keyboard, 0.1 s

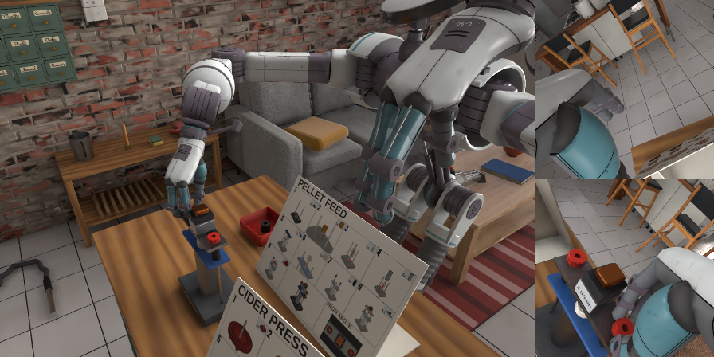R -203 544 791, 0 100 0, -45 0 -89, 19, tips 21 36 153, 34 74 154, 9 76 155. L 150 217 368, 0 100 0, 76 0 65, 119, tips 21 14 152, 30 -130 154, 6 -130 154. Base. Camera 793, -2 51 86, 100 3 0

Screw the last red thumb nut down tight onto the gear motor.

R> e2 x16 thumb 0 2 -1 index -1 -2 -1 middle 0 -2 -1
